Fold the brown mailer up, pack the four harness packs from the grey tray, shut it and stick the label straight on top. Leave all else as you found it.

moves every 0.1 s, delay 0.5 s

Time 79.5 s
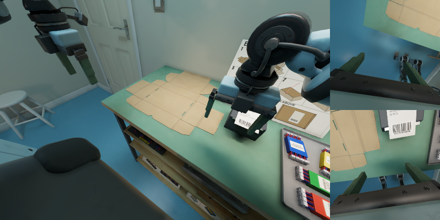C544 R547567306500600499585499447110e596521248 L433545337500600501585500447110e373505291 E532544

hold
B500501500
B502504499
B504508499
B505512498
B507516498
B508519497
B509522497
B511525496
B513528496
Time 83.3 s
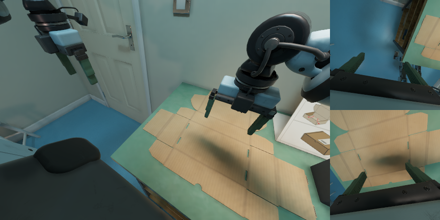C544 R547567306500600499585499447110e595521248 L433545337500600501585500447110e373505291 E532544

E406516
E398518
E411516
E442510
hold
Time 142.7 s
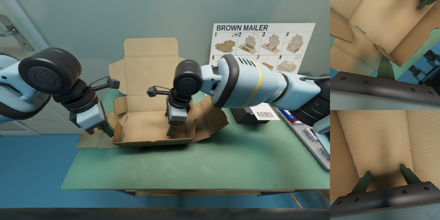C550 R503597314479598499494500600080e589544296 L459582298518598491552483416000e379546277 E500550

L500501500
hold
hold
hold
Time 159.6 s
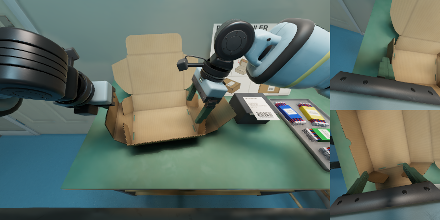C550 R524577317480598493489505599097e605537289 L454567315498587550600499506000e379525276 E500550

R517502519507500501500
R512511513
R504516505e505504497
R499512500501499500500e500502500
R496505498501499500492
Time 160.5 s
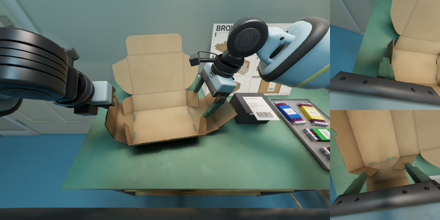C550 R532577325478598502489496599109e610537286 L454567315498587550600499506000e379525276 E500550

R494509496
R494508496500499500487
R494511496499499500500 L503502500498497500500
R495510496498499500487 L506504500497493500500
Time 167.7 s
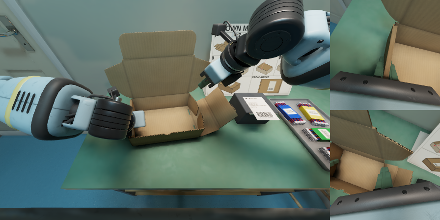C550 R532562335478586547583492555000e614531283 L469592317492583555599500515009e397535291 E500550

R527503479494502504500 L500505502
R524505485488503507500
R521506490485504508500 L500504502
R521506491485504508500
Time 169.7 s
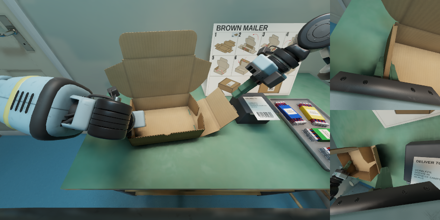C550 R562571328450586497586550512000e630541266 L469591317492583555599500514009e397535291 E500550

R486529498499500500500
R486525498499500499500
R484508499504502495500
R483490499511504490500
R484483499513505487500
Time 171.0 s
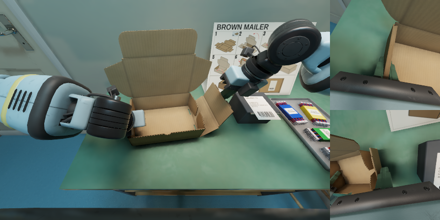C550 R548574326475595520596523514000e625536272 L469591316492583555599500514009e397535290 E500550

R476497497508500499527
R481499498504500500500
R486501498501500501540
R489504499500500501528
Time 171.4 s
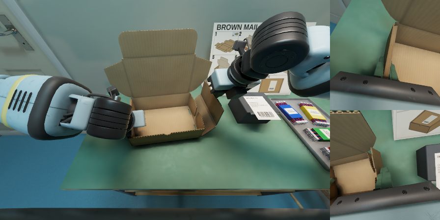C550 R541570326491591541599503514000e619531278 L469591316492583555599500514009e397535291 E500550

R490508499500500500523 L500501502
R490515499
R490522499499499500492e494507505
R491528499
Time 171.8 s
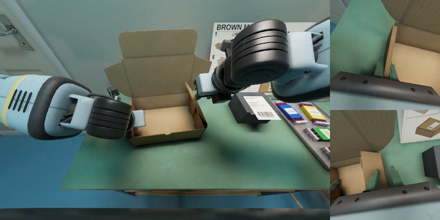C550 R532569325493586550599500514037e611529284 L469591316492583555599500514009e397535291 E500550

R494531500500500500478
R498532500503500500500
R504528501505500501467
R509518501505500501500
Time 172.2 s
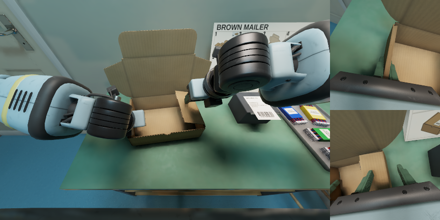C550 R528574324493586550599500513066e608531287 L469591316492583555599500515009e397535291 E500550

R509510500504500501500
R505507500502500500490
R503506500
hold
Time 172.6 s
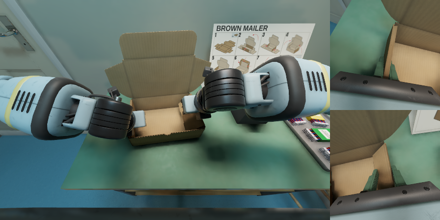C550 R525586324493585553599500514032e606538288 L469592317492583555599500514009e397535291 E500550

hold
R502505500498500499495
hold
R501504500499500500495
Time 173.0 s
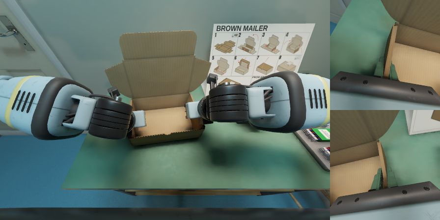C550 R528589325491581558599500514013e609541286 L469592317492583555599500514009e397535291 E500550

R500504500499500500495
R500504500499500499495
hold
hold
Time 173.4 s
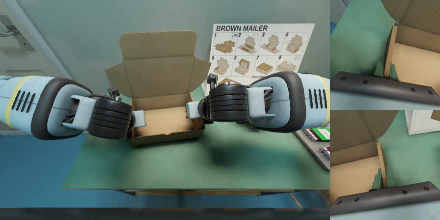C550 R528589325491581558599500514010e610541286 L469592317492583555599500514009e397535291 E500550

hold
R500508500499500500505
R500513500e500503500
R500517500499500500505
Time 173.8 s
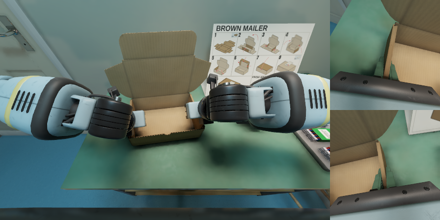C550 R528589325491581558599500514009e610541286 L469592317492583555599500514009e397535291 E500550

R500518500498500500500
R500519500
R499519500
R499518500
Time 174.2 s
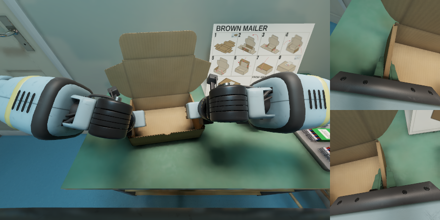C550 R528589325491581558599500514009e610542286 L469592317492583555599500514009e397535291 E500550

hold
hold
hold
R499514502 L501496501502500500511
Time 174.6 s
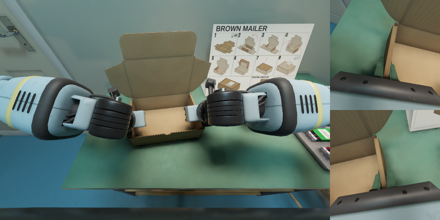C550 R528593325492581558599500514009e609543287 L469592317492583555599500514009e397535291 E500550

L502491500502500500529
R499513502 L502482500
L500473502502501500508
R499512502 L498463502502504499500
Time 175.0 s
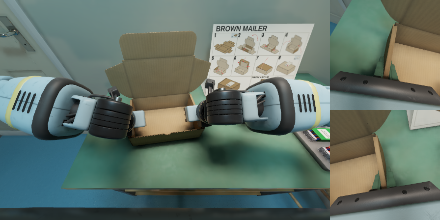C550 R528594325492582556599500514009e609543287 L469592317492583555599500514009e397535291 E500550

L496457502502508498500e484477486
R500511502 L495462501503513497500e477482481
L494470501504516497500e472492478
R499510502 L494475501504517496500e469497475
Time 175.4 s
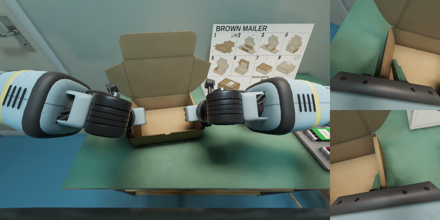C550 R528594325492582556599500514009e609543287 L470586316492582556599500514040e397533291 E500550

L494475502505517496500
R499509502 L494474502505517496500
L494476501504517496500
L494476502505517496500
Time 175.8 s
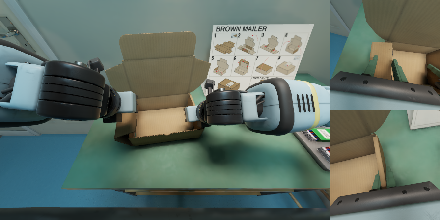C550 R528594325492582556599500514009e609543287 L468568316506579561600496496040e387525283 E500550

R500508502 L495476504505517496500
L496478506504517496500
R499507502 L496479507504518496500
L496481509505518496500
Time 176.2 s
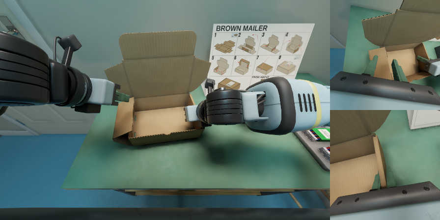C550 R528593325492583556599500514009e609543287 L465556316527574562595491469040e375525271 E500550

R499506502 L497482510505517496500
L497483512504517496500
R500505502 L497484513504517496500e498504497
L498484514505517496500e499504500
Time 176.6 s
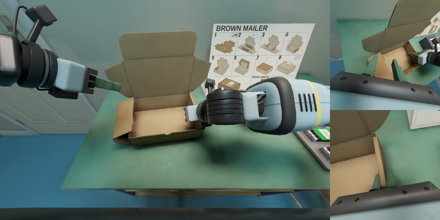C550 R528593325492583556599500514009e609543287 L463547317544569558585489448040e368527264 E500550

L498483514505517496500e503504506
R500504502 L498484513505517496500e505505509
L498484513505517496500e506506512
R500503502 L498485513505517496500e509505515
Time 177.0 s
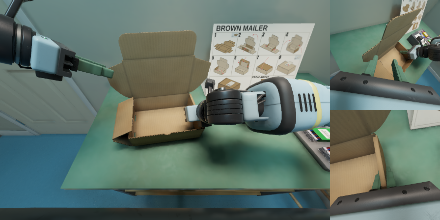C550 R528593324492583556599500514009e609543286 L462538322564561546565489425040e365530258 E500550

L498484514505518496500e511504517
L498484513505518496500
R500502502 L499486512504516496500
L499491508502510498500
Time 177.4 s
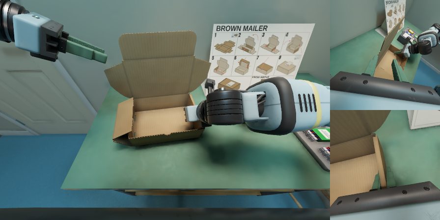C550 R528594324492583556599500514009e609543286 L461531327577555534545491411040e366532261 E500550

hold
hold
hold
hold
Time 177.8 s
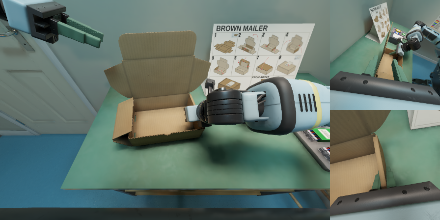C550 R528594324492583556599500514009e609543286 L460524332587548515520496402040e371534268 E500550

hold
L500501501
hold
hold
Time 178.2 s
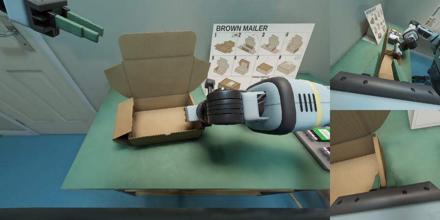C550 R528594324492583556599501514009e609543286 L460522334588547511514497401040e374534272 E500550

hold
L510506502501500500497
L520511503502500500494
L523513504502500500500
L522513504502500500496
L522513504e506501506
L521511503501499500486
L513507502502500501500
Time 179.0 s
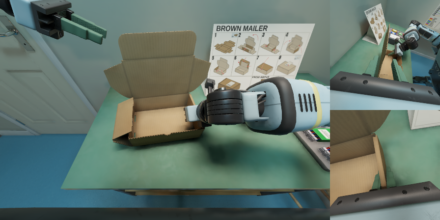C550 R528594324492583556599501514009e609543286 L464525334588547511514498401034e375535273 E500550

L504503501502500500484
hold
L499500500502500500500
L500501497511500502500
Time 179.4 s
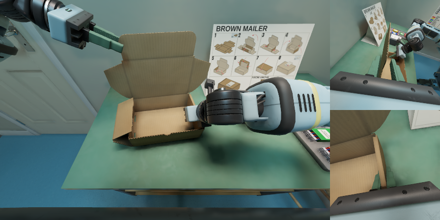C550 R528594325491583556599501514009e609544286 L474531336588546513514501401016e378537277 E500550

L500501495519500503500
L500502494523500504500
L500502494524500504500
L500503494524500503500
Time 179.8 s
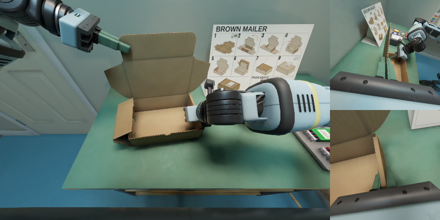C550 R528594325491583556599501514009e609544286 L475531336588546514514503401003e378537277 E500550

L500504495524500503500e488502486
L500505495524500503500e489500486
L500505495524500503500
L500506496524500504500
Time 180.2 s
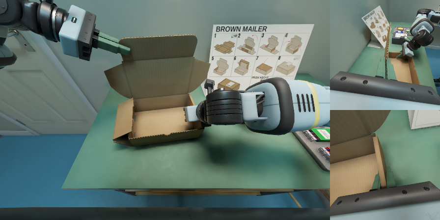C550 R528594325492583555599501514009e609544287 L475532333585544528513534407003e374538273 E500550

L500507497523500503500
L500507497523500503500
L500508497523500503500
L499508498523500503500
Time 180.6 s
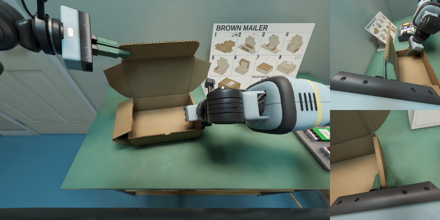C550 R528593324492583555599501514009e609543286 L476532330583535543511565425003e369538267 E500550

L499509498523500504500
L500509499523500504500
L500508499520500503500
L499503500503501500500
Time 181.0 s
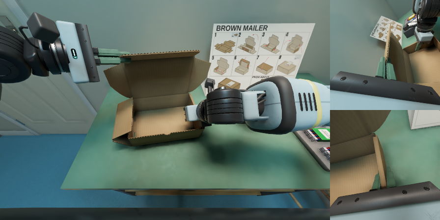C550 R528593325492583555599501514009e609543286 L476535328582522553507588452003e366542262 E500550

L499498503485501498510
L499496505478500497504
L499496505477500497507
L499495505477500497500
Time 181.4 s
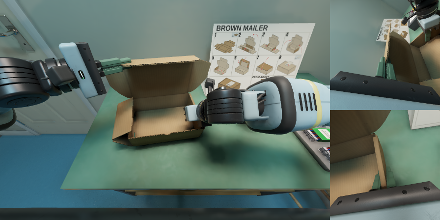C550 R528593325491583555599501514009e609543286 L476537327580507559503599485003e365549260 E500550

L499495504476500496509
L499494504477500496500
L498494504477500497522e507489509
L497494504477500497500
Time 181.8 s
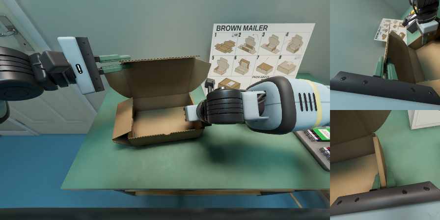C550 R528593325491583556599501514009e609543286 L476536329581519555506591459009e366542261 E500550

L492492502479500497513
L479487497482500498500
L468482492487500498500
L476487493493500499500
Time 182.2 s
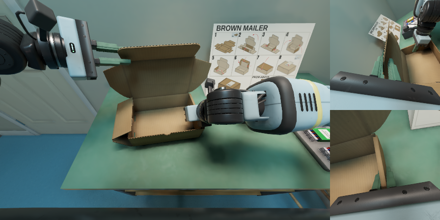C550 R528593325491583556599501514009e609543286 L475534330583531547510573433025e367539264 E500550

L492496497
hold
hold
L493506490494493498507
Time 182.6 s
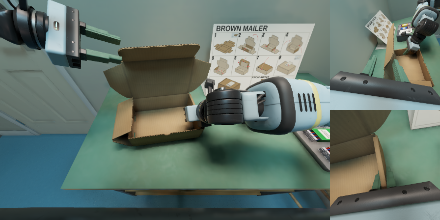C550 R528594325491583556599501514009e609543286 L467528329584541535513548413045e367536263 E500550

L487512479488486496513
L486514475486484495500
L488515477486484495505
L492516482486484495500
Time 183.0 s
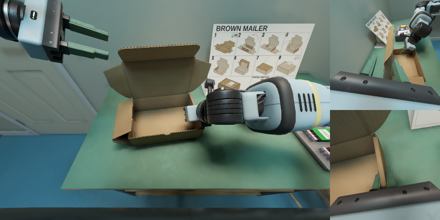C550 R528594325491583556599501514009e609543286 L465527328584542534513546412045e366536262 E500550

L495516485486484495505
L497517487485484495500
L499519489485484495504
L500519490485484496500
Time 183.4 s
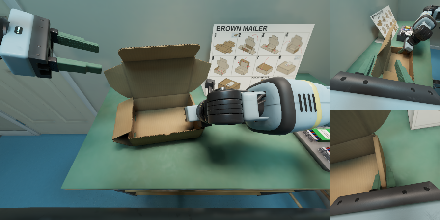C550 R528594325491583556599501514009e609543286 L460532319579543543533530410063e361536252 E500550

L500518491485484496504
Re500503500 L501519492483486496500e502496504
L501519493481488497505
L502519495480488497500
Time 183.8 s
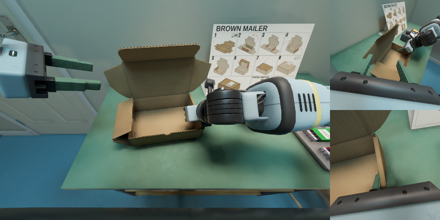C550 R528594325491583556599501514009e609543286 L458540312570548553558505419072e357536243 E500550

L502520498481486497504
L502520501483485498500
L503521501484484498504
L503521501485482498500
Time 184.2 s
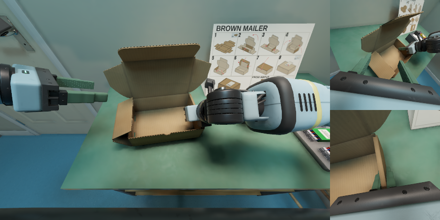C550 R528593325491583556599501514009e609543286 L458547309562557555573485433081e358535244 E500550

L503521502486482498505
L503521502487482498500
L503521502488481497504e510498517
L503520501489481497500
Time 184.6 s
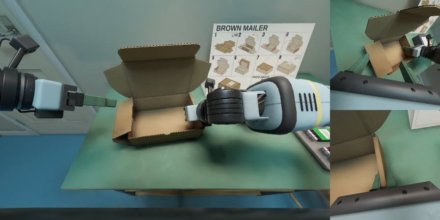C550 R528593325491583556599501514009e609543286 L459557308552570549585465461089e361534252 E500550

L503518501491483497500
L502512501494489497500
L500504501498496499500
hold
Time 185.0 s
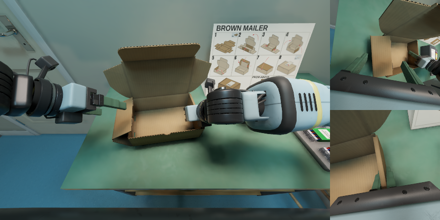C550 R528593325492583556599501514009e609543286 L460565309542577548590457489098e364535258 E500550

hold
hold
hold
L501500500
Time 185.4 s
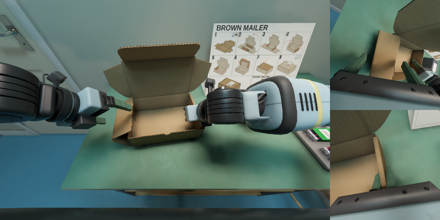C550 R528593324491583556599501514009e609543286 L461571309536581547588454513098e367535264 E500550

hold
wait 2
L507510508501499500500
L514520516502499499494
L517521517503499499500
